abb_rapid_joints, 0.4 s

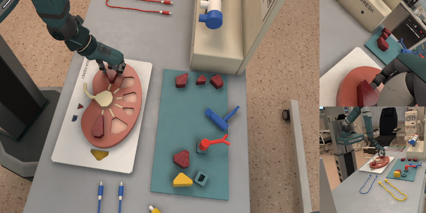R joints -19 42 135 -34 0, 455 149 902, 0 0 -100, 95 32 0, 22, tips 14 18 125, 15 67 126, 6 44 63. Torso joints 752. Camera 779 -253 1664, -15 42 -90, 90 44 5
MoveAbsJ [-18.6,41.8,135.4,-34.1,-0.4], vmax, fine, tool0;
g_MoveTo 22.4;
Set_thumb [14.3,17.9,124.6];
Set_index [14.8,66.7,125.5];
Set_middle [6.4,44.0,62.7];
Set_torso [751.6];

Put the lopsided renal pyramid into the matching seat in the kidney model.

MoveAbsJ [-18.6,40.5,135.9,-33.2,-0.4], vmax, fine, tool0;
g_MoveTo 27.9;
Set_thumb [14.3,13.2,124.7];
Set_index [14.7,71.3,125.6];
Set_middle [6.4,43.4,62.7];
